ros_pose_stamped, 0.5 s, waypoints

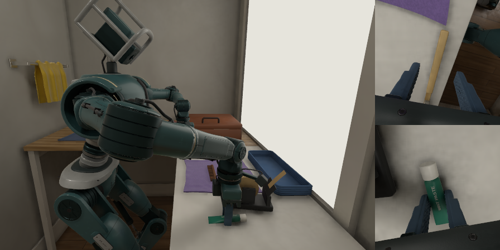R 430 -291 13, 0 1 -100, -4 -100 -1, 24. L 292 203 52, 0 -1 -100, -100 -6 0, 55. Base. Camera 315 -799 415, 0 97 -24, 100 0 0
right_pose: {position: {x: 0.4299, y: -0.2906, z: 0.0131}, orientation: {x: -1.000, y: 0.019, z: 0.001, w: 0.004}}
right_gripper: {position: 0.0240}
left_pose: {position: {x: 0.2921, y: 0.2027, z: 0.0521}, orientation: {x: 0.729, y: -0.685, z: 0.004, w: 0.001}}
left_gripper: {position: 0.0550}
base: {forward: 0.0000, left: 0.0000, turn_left: 0.000}

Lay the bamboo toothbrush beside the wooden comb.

right_pose: {position: {x: 0.4298, y: -0.2910, z: 0.0130}, orientation: {x: -1.000, y: 0.022, z: 0.002, w: 0.001}}
right_gripper: {position: 0.0201}
left_pose: {position: {x: 0.2915, y: 0.2343, z: 0.0169}, orientation: {x: 0.729, y: -0.684, z: 0.003, w: 0.001}}
left_gripper: {position: 0.0436}
base: {forward: 0.0003, left: -0.0003, turn_left: 0.000}
